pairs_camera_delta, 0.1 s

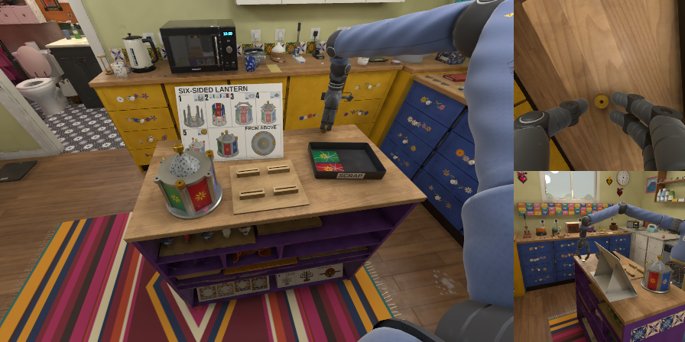R 342 -231 988, 2 72 69, -31 66 -68, 32, tips 0 -28 176, 15 27 178, -15 26 178. Camera 555, 0 -73 -68

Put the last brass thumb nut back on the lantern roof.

position x=-1 y=+12 z=+12 rotation rx=-0.1 ry=-0.7 rz=+0.0 grip=-7 thumb thumb_x=+0 thumb_y=+5 thumb_z=-1 index index_x=+0 index_y=-4 index_z=-1 middle middle_x=+0 middle_y=-4 middle_z=-1
